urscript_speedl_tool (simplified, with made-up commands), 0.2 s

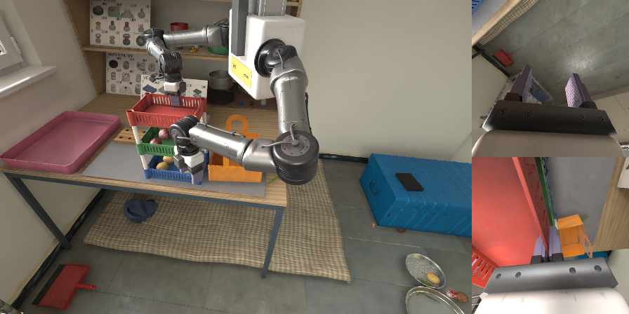R -246 481 956, 0 100 -1, 12 1 99, 3. L -131 554 580, 0 100 0, 68 0 -74, 61. Base. Camera 813, 2 63 77, 100 -4 0

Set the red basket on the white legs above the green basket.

right: speedl(in_tool([-0.001, -0.004, 0.005, -0.03, 0.02, 0.00]), a=5)
right: rq_move(190)
left: speedl(in_tool([0.000, 0.000, 0.000, 0.00, 0.00, 0.00]), a=5)
left: rq_move(88)
set_base([0.000, 0.000, 0.00])
